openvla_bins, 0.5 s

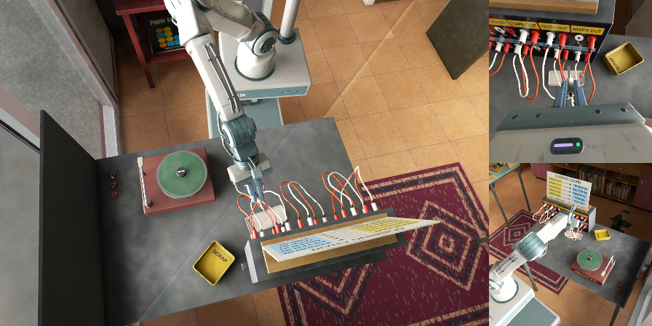R 37 95 897, 22 79 58, -90 40 -20, 11. Camera 1020, 5 -38 -93

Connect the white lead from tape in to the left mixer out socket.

138 170 119 126 142 165 0
